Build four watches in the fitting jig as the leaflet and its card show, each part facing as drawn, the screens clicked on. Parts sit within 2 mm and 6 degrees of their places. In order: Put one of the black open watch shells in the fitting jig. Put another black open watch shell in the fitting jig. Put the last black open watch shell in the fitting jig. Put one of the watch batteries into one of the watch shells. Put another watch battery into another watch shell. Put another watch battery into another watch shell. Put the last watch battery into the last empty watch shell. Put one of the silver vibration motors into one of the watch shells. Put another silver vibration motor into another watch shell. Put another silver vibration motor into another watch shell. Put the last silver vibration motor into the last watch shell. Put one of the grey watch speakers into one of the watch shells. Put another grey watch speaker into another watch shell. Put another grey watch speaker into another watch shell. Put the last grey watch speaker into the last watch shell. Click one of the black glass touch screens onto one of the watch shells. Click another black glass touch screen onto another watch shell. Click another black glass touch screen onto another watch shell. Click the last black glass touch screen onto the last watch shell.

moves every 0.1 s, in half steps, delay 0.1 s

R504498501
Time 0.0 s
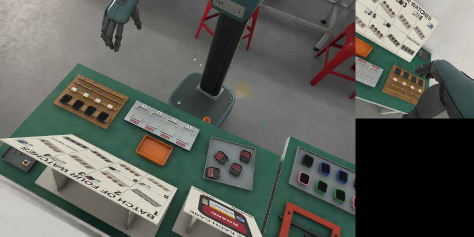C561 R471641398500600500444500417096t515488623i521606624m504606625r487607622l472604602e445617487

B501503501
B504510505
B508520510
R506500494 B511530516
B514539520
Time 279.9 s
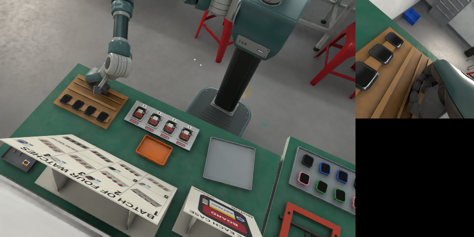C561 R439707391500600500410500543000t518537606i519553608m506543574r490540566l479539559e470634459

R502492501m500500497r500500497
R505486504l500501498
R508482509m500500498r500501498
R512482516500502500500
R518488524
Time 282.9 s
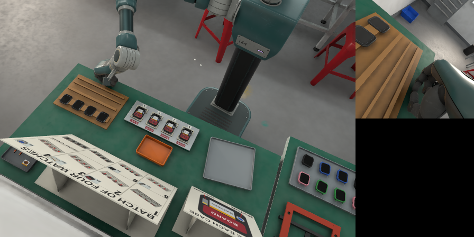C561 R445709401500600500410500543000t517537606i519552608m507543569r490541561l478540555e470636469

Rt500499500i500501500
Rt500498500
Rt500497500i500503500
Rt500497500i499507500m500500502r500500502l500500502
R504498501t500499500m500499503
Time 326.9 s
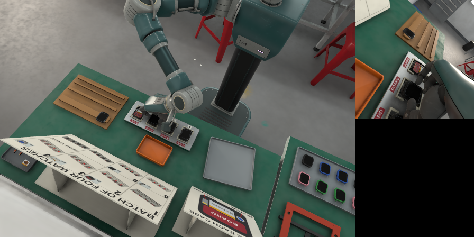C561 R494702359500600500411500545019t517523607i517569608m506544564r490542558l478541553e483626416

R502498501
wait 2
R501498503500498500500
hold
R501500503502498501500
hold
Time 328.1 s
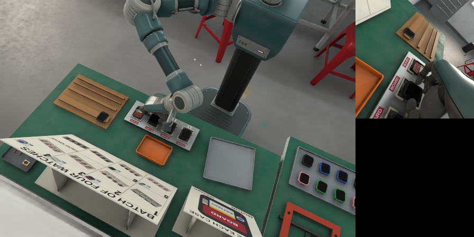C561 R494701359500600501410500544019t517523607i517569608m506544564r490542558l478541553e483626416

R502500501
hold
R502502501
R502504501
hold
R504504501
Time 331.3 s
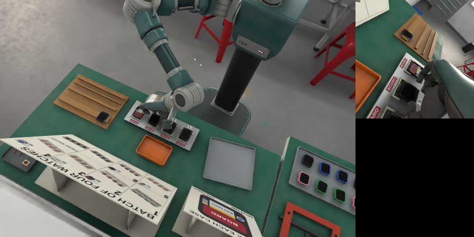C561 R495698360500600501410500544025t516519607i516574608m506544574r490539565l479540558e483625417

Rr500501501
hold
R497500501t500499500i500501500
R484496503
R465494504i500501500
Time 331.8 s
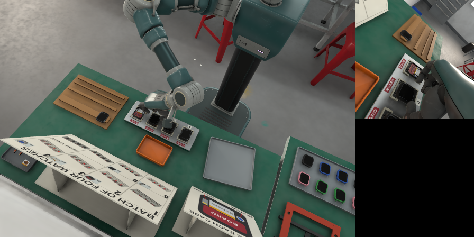C561 R494698360500600501410500544026t516518607i516575608m506544574r490540566l478539559e483625418

R444494504
R428496503
R419498504497502501500
R413498504
R412500506
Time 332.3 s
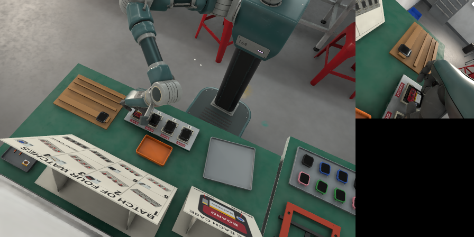C561 R476697361501600500410500544027t516518607i516575608m506544574r490540566l478539559e479625425

R414502507
R421504505
R432508504
R446512504
R461516503
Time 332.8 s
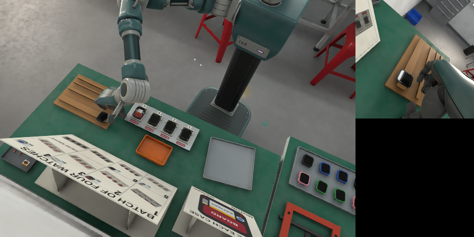C561 R454699362501600500410500544027t516518607i516575608m506544574r490540566l478539559e476628430

R472514502499502502500
R483510501
hold
hold
R502498501
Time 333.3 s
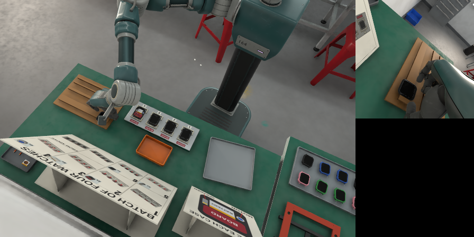C561 R448702362500600500411500545027t516518607i516575608m506544574r490540566l478539559e476630430

hold
R500500500
R497508497
R493514496
R495514496
R497512497
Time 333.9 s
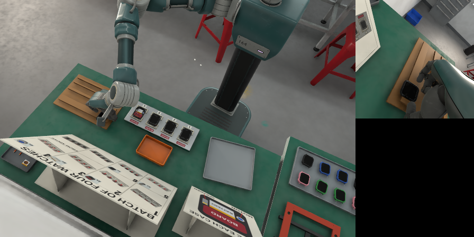C561 R447703362500600500411500545027t516518607i516575608m506544574r490540566l478539559e476631429

R500508500
R502506501
hold
hold
Rt500504500i500497501
Rt501505500i501496501
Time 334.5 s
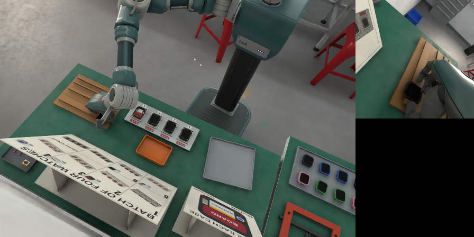C561 R446705361500600500411500545027t516518607i516575607m506544574r490540566l478539559e476632429

Ri501495501
Ri500496501
hold
Rt500501500
Rt499499500i500499500
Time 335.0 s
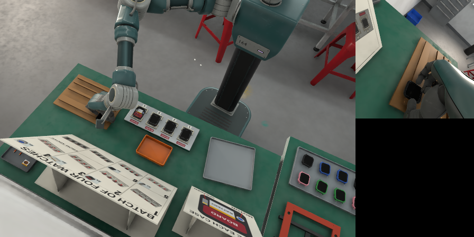C561 R446705361500600500411500545019t517523607i517570607m506544574r490540566l478539559e476632429

Rt500502499i501497499m500500498r500500498l501500499
Ri501496499m500500497r500500497l501500497
Rt500503499m500500497r500500497
Rt500503499i500496499m500500497r500500497l501500497
Rm500500497r500500497
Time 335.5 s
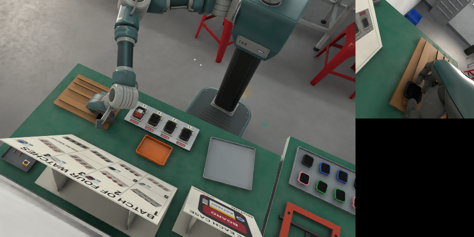C561 R446705361500600500411500545019t517523606i517570607m506544571r490540564l479539557e476633429

Rm500500497r500500497l500500498
hold
Rm500500497r500501498l500501498
hold
hold
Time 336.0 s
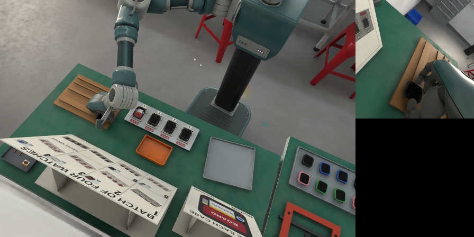C561 R446705361500600500411500545019t517523606i517570607m507544566r490540559l479540554e476632429

R514488502m500501498r500501498l500501499
R526476504e502480507
R544468507
R562472509
R568484509
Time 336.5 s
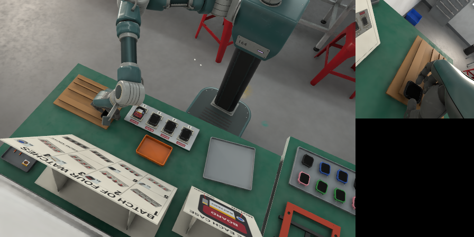C561 R453701362500600500411500545019t517523607i517570607m507545564r490541558l478541552e476629430

R567494508
R562498509
R556500507
R551500505
R546502506
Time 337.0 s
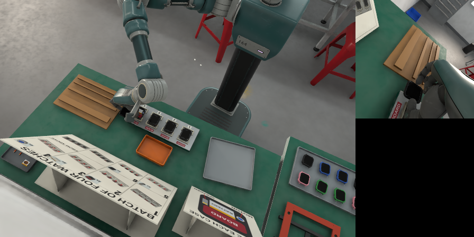C561 R469700364500600500411500545019t517523607i517570607m507545564r490541558l478541552e477627430

R540504506500502500500
R534504504
R528504504
R524502503
R518502502
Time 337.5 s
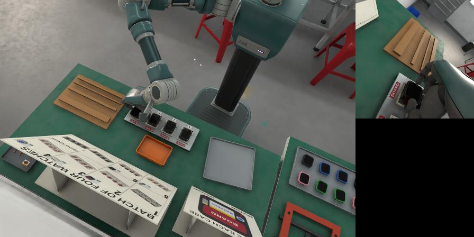C561 R478701366500600500411500546019t517523607i517570607m507545564r490541558l478541552e477627428

R512502502
R508500502
hold
hold
hold
hold
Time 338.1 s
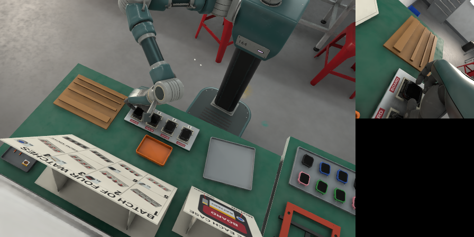C561 R480702366500600500411500546019t517523607i517570607m507545564r490541558l478541552e478627427

R502500501
R502502501
hold
R502502501
R504504501
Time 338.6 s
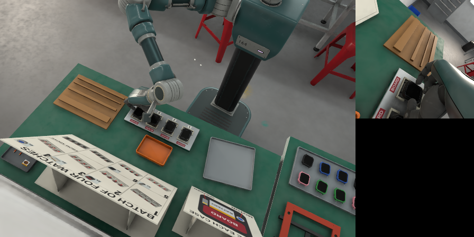C561 R480702366500600500411500546019t517523607i517570607m507545564r490541558l478541552e477627427

hold
R502504501
R502506501
R502506501
R502508501
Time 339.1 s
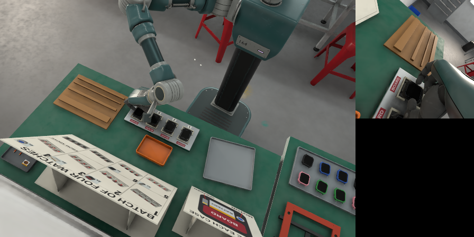C561 R480702366500600500411500546019t517523606i517570607m507545564r490541558l478541552e477628427

hold
R502498501
hold
R502500501
hold
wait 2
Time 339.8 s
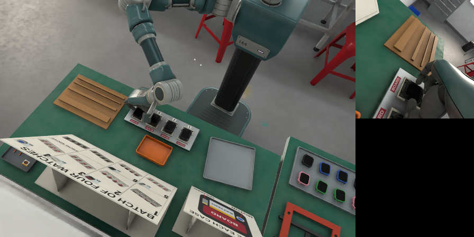C561 R480702366500600500411500546019t517523607i517570607m507545564r490541558l478541552e478628427

Rt500502499i501497499r500501500
Rt500501500i500499500r500501500
Rt500499500i500501500r500499500
Rt500498500i500502500r500499500
Rt500497500i500503500
Rt499497500i499503500
Rt499497500
Rt500499500i500502500m500499503r500500502l500500502
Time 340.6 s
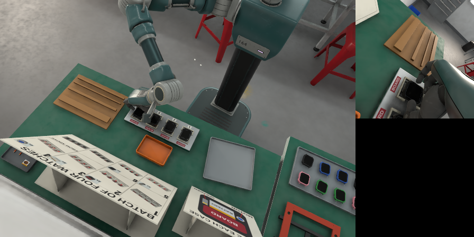C561 R480703366500600500411500546024t517520606i517573607m507545564r491541558l478541552e477628427

R502496501i500501500m500499505l500500503
R502494501m500500506r499501504l500499503
R504488501m500500506r499500504l500500503
R506478506m500500505l500500502
R506474508r500500502l500500502
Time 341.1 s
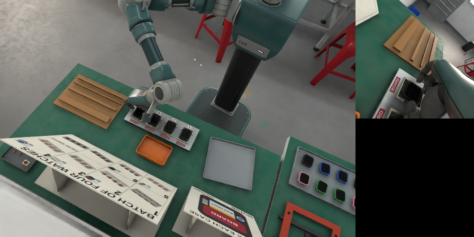C561 R480701366500600500411500546025t517519606i517574607m507544571r490541562l478540556e477627427

R505484506r500500502
Rr500500502
Rl501499501
Rr500499501
R504492501t499495502i499505502r500499501
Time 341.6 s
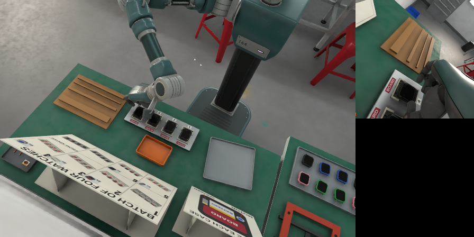C561 R480698367500600500411500546025t517519606i517574607m506544574r490541565l478540558e477626429

R504478501t498490509i498510510l500499501
R503460503t499488514i499515517m500500501
R508442513t501484514i500513514
R516434530t502483509i501514507e505452531
R526438550t500483503i500511501e503448543
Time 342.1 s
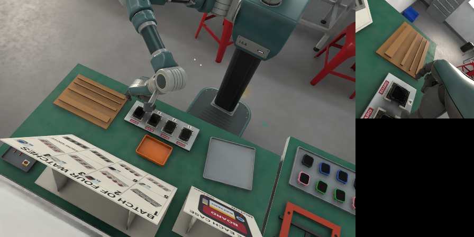C561 R481689369500600500411500546052t516502623i515593625m506544574r490540566l478539560e477622431

R534448565i500510498e503454551
R538458573t498495498e504456556
R538464573t499498499e502468555
R534468565e499484550
R528476551e501488538
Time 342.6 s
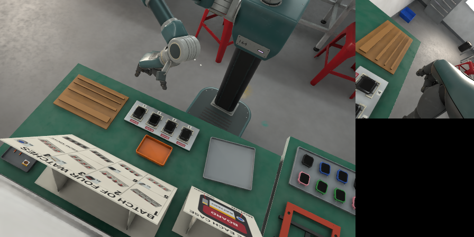C561 R490676387500600499411500546070t515488623i515602625m506544575r490540566l478539560e478610445

R520482538e506480529
R514488523e509478519
R509494511
hold
hold
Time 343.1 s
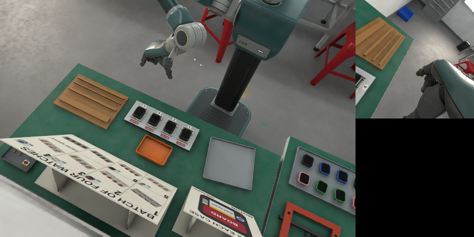C561 R494673394500600500411500546070t515488623i515602625m506544575r490540566l478539560e479605452

hold
hold
hold
hold
hold
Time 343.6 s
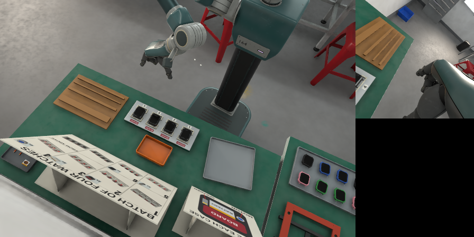C561 R494673394500600500411500546070t515488623i515602625m506544575r490540566l478539560e479605452

hold
hold
hold
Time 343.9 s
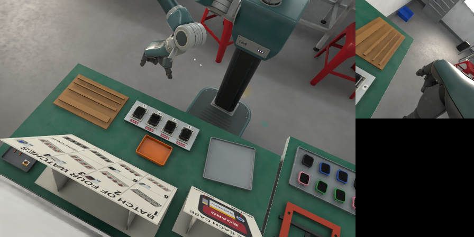C561 R494673394500600500411500546070t515488623i515602625m506544575r490540566l478539560e479605452

hold
hold
hold
hold
hold
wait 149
done
